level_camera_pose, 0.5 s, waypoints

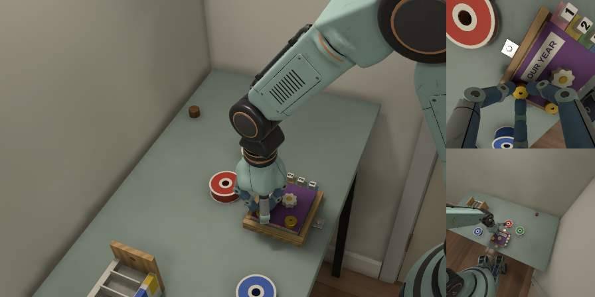R 15 767 598, 0 100 0, 90 0 -44, 19, tips 0 -17 146, 14 9 146, -16 9 147. Base. Camera 816, -6 70 71, 100 8 0
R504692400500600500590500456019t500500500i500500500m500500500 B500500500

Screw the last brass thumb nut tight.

R504691400500600500596500474029t500494500i505503501m495503500
